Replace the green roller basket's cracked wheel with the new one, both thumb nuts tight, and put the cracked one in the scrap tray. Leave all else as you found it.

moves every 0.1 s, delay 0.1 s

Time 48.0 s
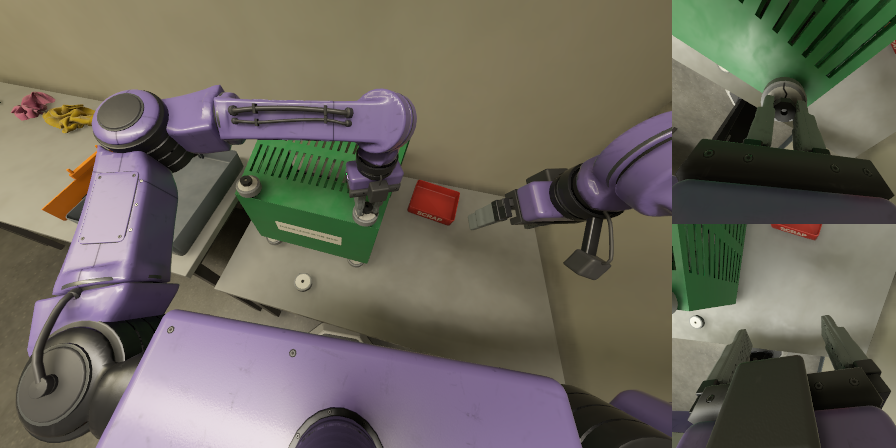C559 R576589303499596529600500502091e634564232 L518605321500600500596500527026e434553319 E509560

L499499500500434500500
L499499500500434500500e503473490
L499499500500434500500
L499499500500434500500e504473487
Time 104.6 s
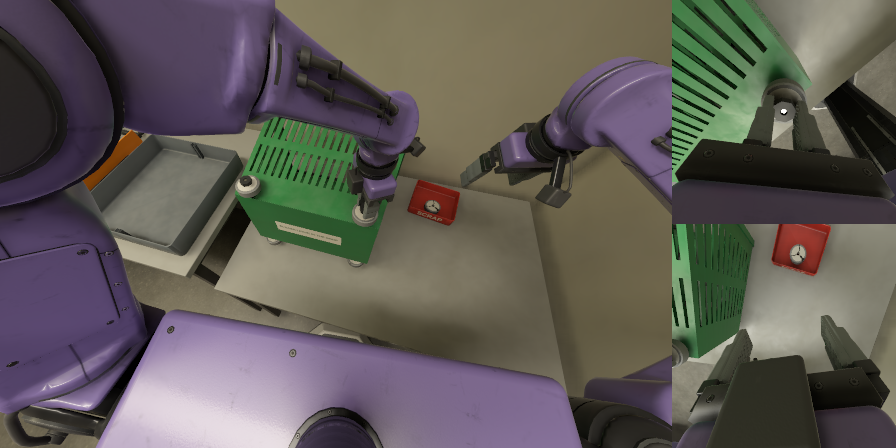C559 R580590329499595532600500503090e630569252 L518606321500600500520500402026e466507271 E509560

L499500500500567500500e473505530
L499500500500567500500
L499500500500567500500
L499500500500567500500e475513530
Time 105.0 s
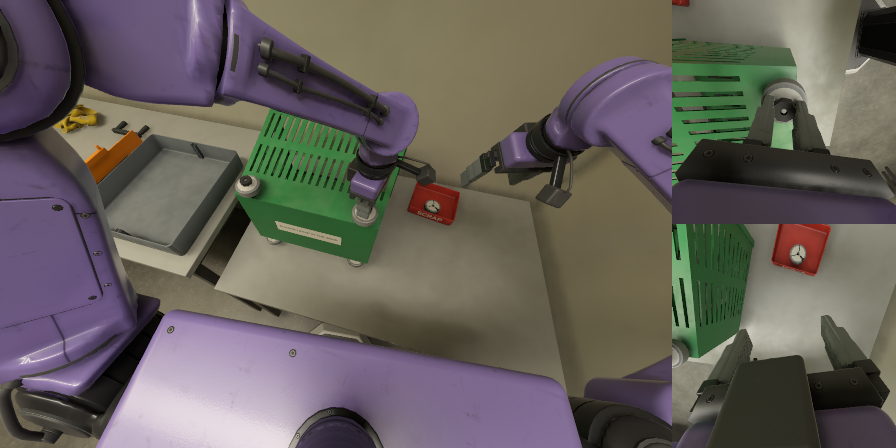C559 R580590329499595532600500503090e630569251 L518606321500600500443500418026e457509281 E509560

L499500500500567500500
L499500500500567500500
L499500500500567500500e477520530
L499500500500567500500
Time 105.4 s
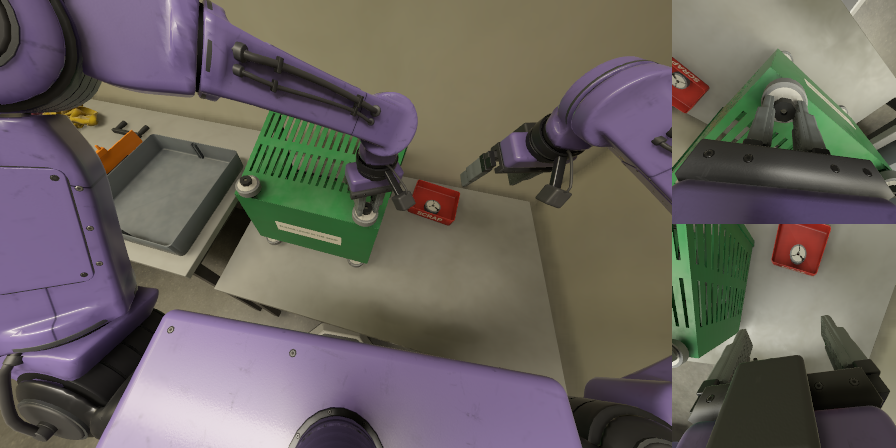C559 R580590329499595532600500503090e630569251 L518606321500600500401500486026e449513291 E509560

L499500500499567500500
L499500500499567500500e483525525
L499500500500567500500
L500500500500567500500e485528523
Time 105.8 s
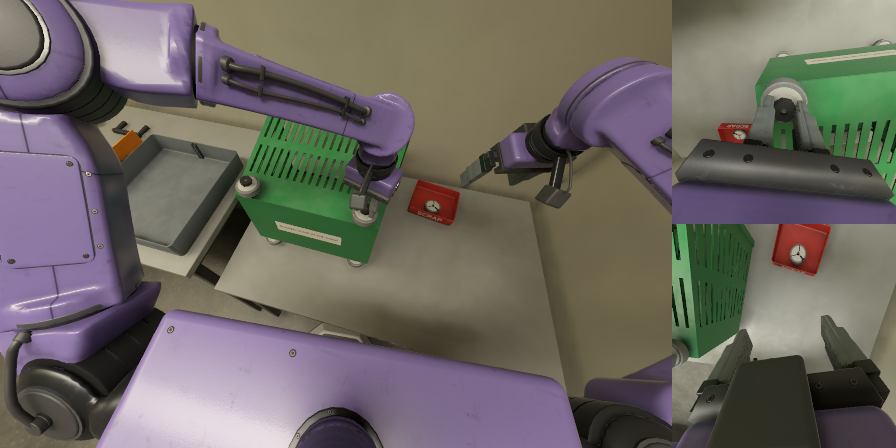C559 R580590329499595532600500503090e630569251 L518606321500600500422500563026e442521301 E509560

L500500500500567500500
L500500500500567500500e489530521
L500500500500567500500
L500500500500567500500e492530517
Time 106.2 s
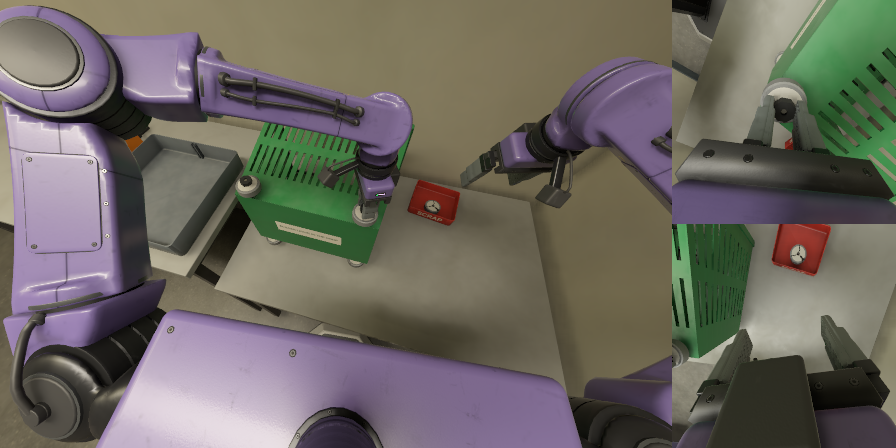C559 R580590329499595532600500503090e630569251 L518606321500600500494500600026e437531308 E509560

L500500500500567500500
L500500500500567500500e494530514
L500500500500567500500
L500500500500567500500e496529511
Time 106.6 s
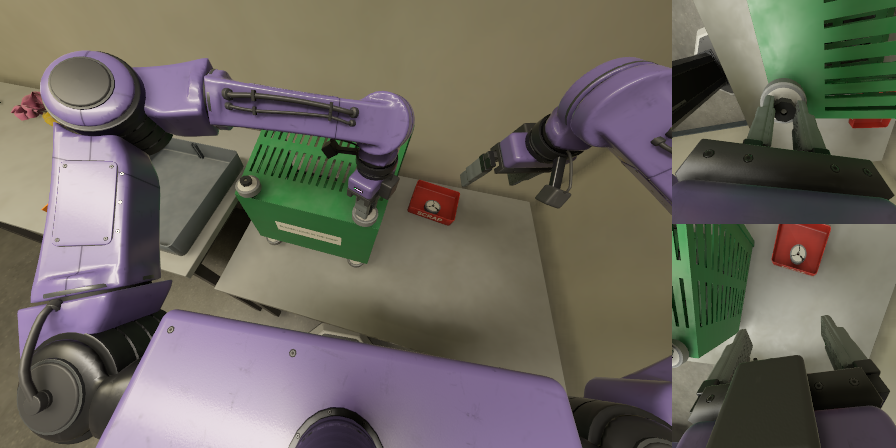C559 R580590329499595532600500503090e630569251 L518606321500600500569500573026e435541314 E509560

L500500500500567500500
L500500500500567500500e498531509
L500500500500567499500
L500500500500567499500e499530507
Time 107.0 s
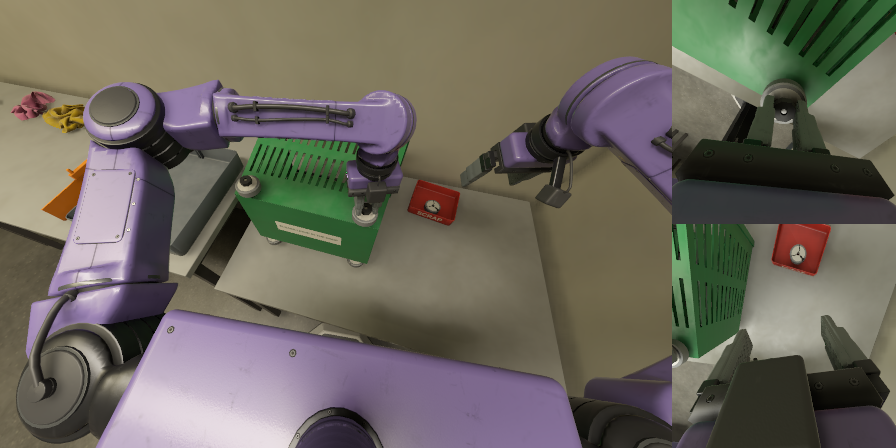C559 R580590329499595532600500503090e630569251 L518606321499600500600501499026e434551318 E509560

L500500500500566499500e502530506
L500500500500561500500
L500500500500554500500
L500500500500545499500
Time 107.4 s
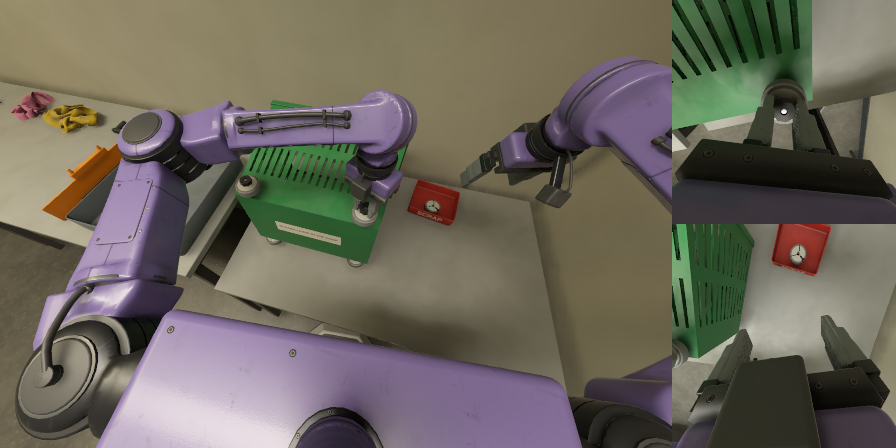C559 R580590329499595532600500503090e630569251 L518606321500600500570500429026e434561320 E509560

L500500500500538499500e503519502
L500500500500531500500
L500500500500526500500
L500500500500517500500
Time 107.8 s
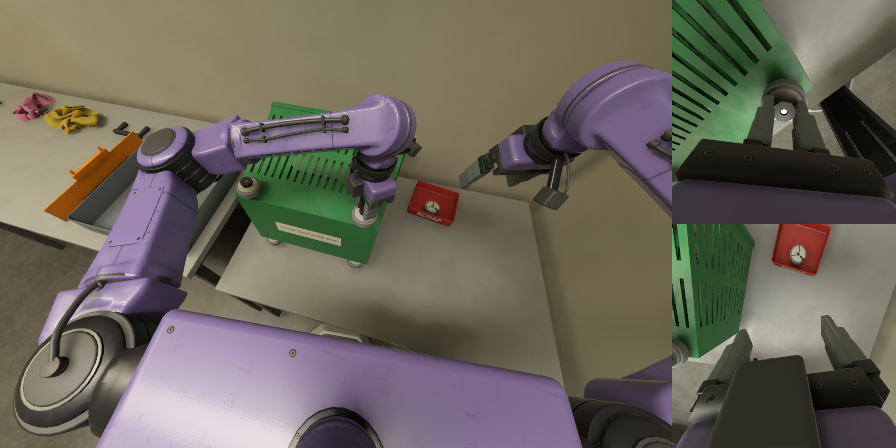C559 R580592329499595532600500503090e631569251 L518608321500600500532500405026e435569321 E509560

hold
hold
hold
L499500500500524500500
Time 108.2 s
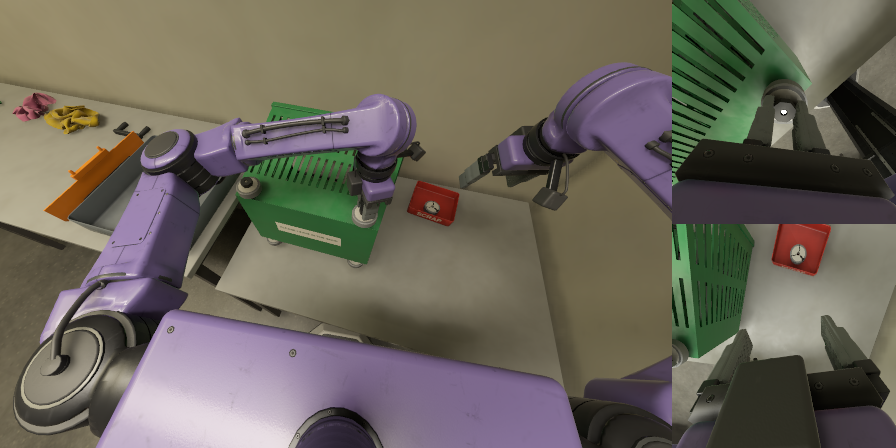C559 R580592329499595532600500503090e631569251 L518608321500600500524500403026e436570321 E509560

L499500500500543500500
L499500500500542500500e505517500
hold
L500500500
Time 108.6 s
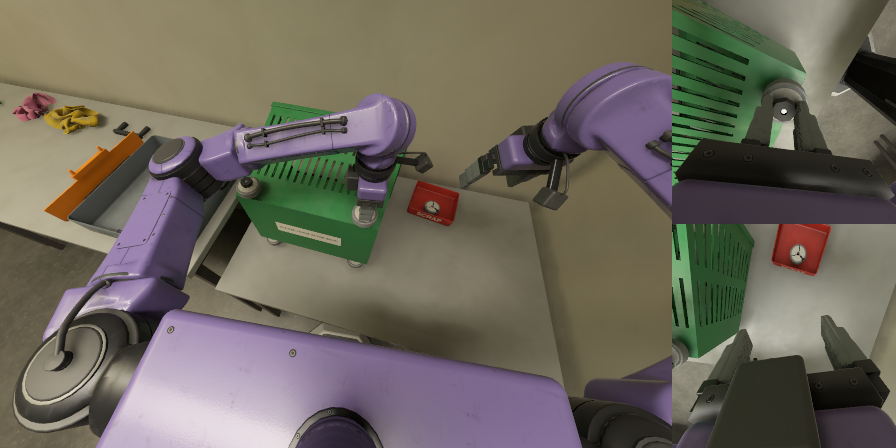C559 R580591329499595532600500503090e631569251 L518607321500600500486500401028e436573321 E509560

hold
hold
L500500500500501500518
hold
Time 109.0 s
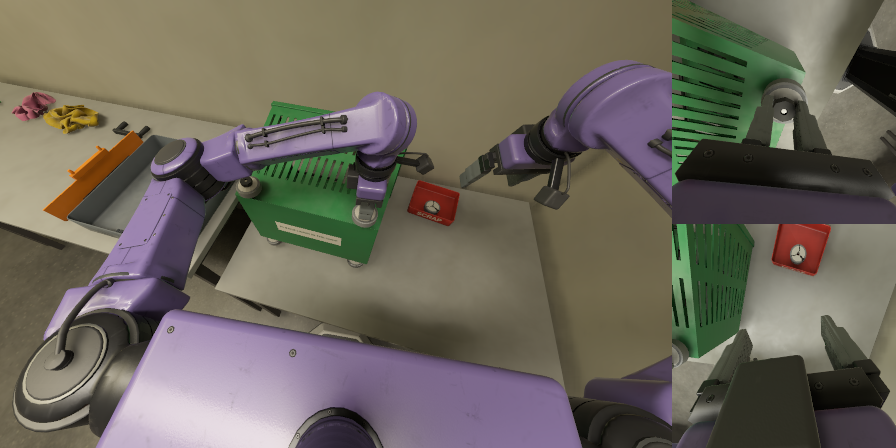C559 R580591329499595532600500503090e631569251 L518607321500600500484500401029e437574321 E509560

hold
hold
L500494499
L500483499
L496471498501500499509
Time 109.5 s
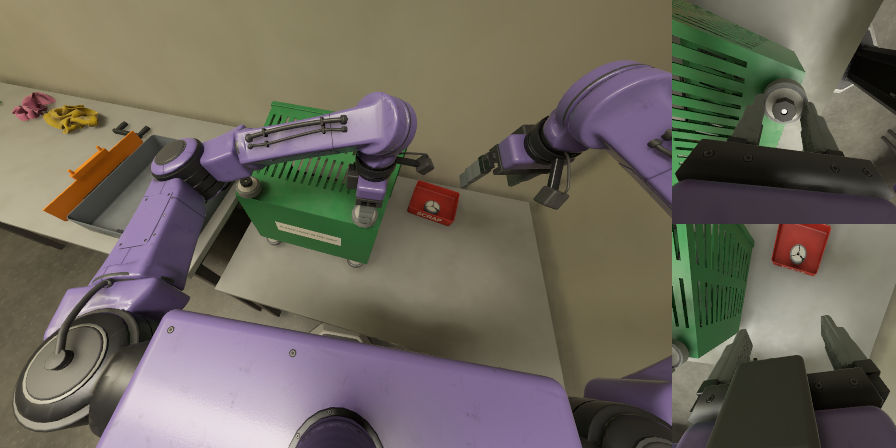C559 R580591329499595532600500503090e631569251 L518607321500600500483500402046e437574321 E509560

L488465495504500496500
L477465490507500493525e469486496
Re500499501 L466470486510500490500e456495493
L461475484511500488513e451503490
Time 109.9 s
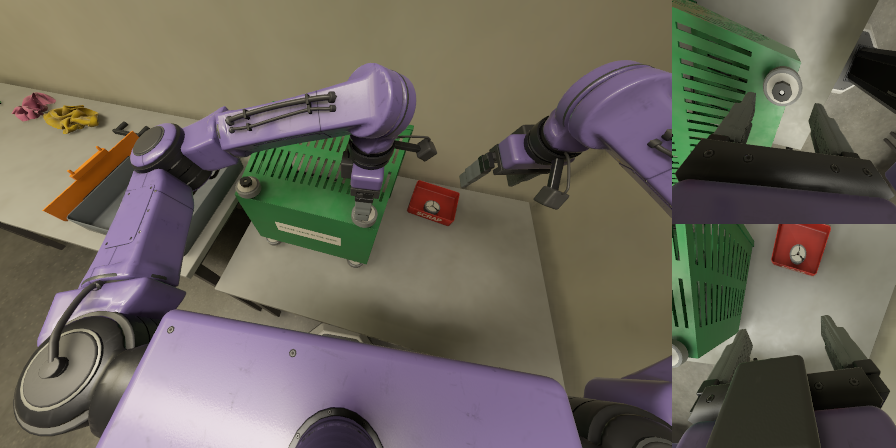C559 R580591329499595532600500503090e630569251 L514596319504600504483505402071e432567320 E509560

L461479484511500488500
L466483486509500490506
L474487489507500493500
L483491493505500496500
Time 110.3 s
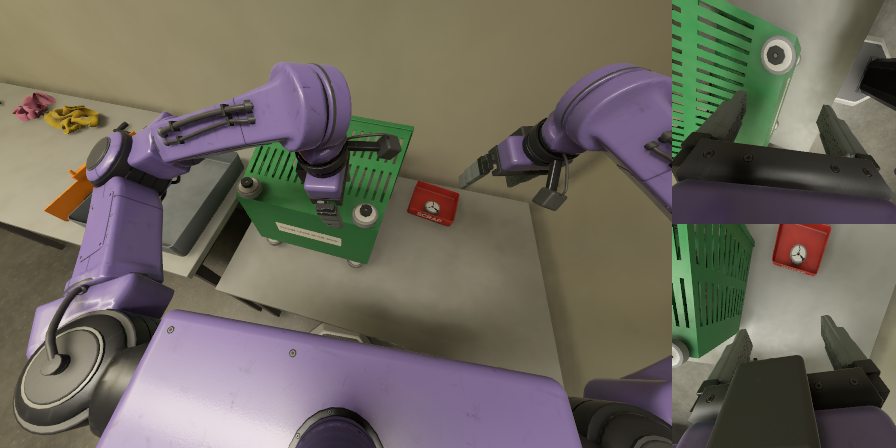C559 R580592329499595532600500503090e631570251 L501588314519597517485520403090e415569316 E509560

L492496496502500498500
hold
hold
hold
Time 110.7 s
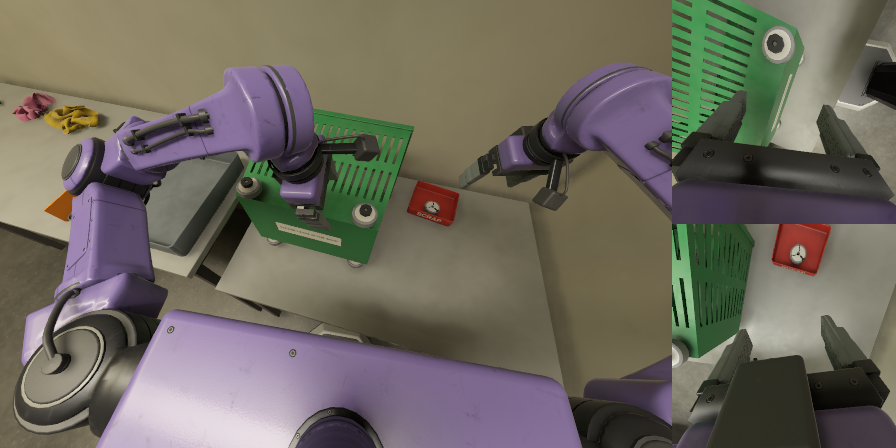C559 R580592329499595532600500503090e631569251 L497586312523595521486525404090e409569314 E509560

hold
hold
hold
hold
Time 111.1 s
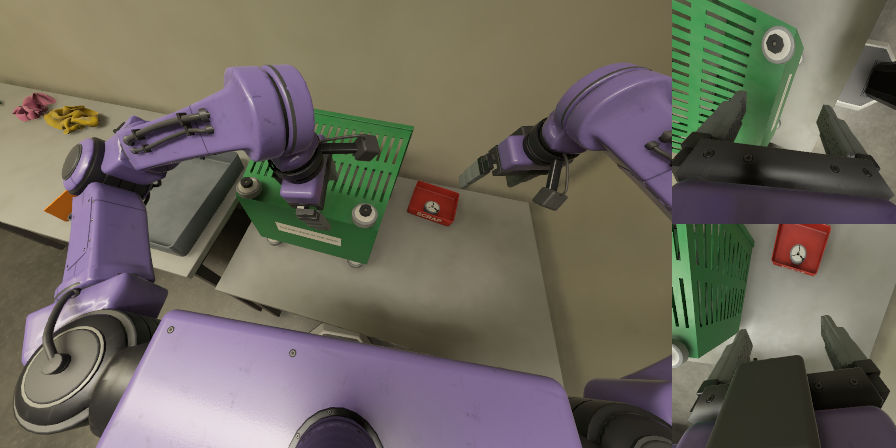C559 R580592329499595532600500503090e631569251 L497586312522595521486525404090e409569314 E509560

hold
hold
hold
hold
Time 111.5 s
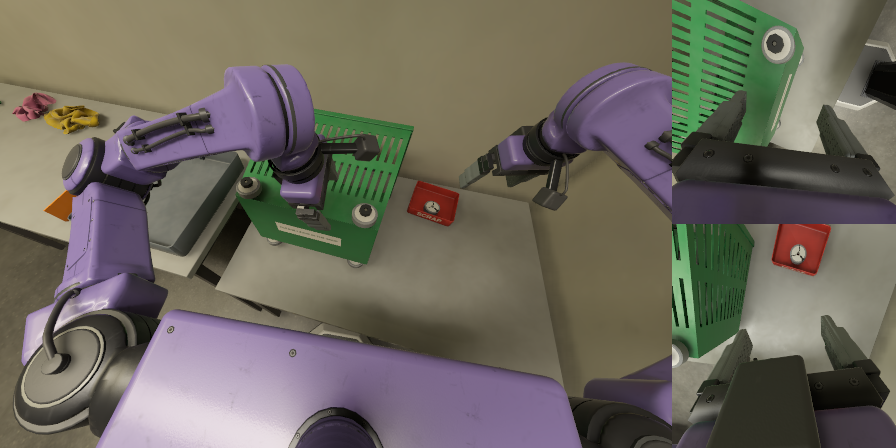C559 R580592329499595532600500503090e631569251 L497586312522595521486525404090e409569314 E509560

done
